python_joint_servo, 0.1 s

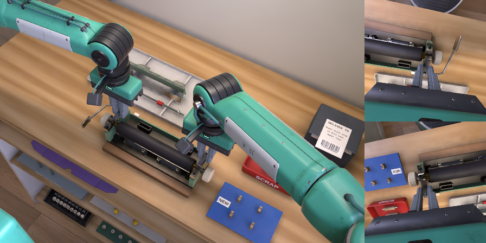R joints 107 50 -112 115 -84 77 -119, 520 -236 84, -1 0 -100, -1 100 0, 12. L joints 88 20 -89 104 88 -90 84, 517 2 85, 0 -1 -100, -1 100 -1, 12. Torso joints 566. Base. Camera 102 -382 812, 52 27 -81, 51 -86 5
right.servo_j([1.860, 0.875, -1.960, 2.006, -1.463, 1.346, -2.072])
right.gripper.move(0.012)
left.servo_j([1.540, 0.353, -1.561, 1.811, 1.544, -1.569, 1.470])
left.gripper.move(0.012)
torso.move(0.566)
base.move(0.000, 0.000, 0.000)

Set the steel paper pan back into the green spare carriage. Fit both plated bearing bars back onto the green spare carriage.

right.servo_j([1.852, 0.873, -1.965, 2.005, -1.478, 1.341, -2.069])
right.gripper.move(0.000)
left.servo_j([1.534, 0.353, -1.567, 1.811, 1.536, -1.566, 1.468])
left.gripper.move(0.000)
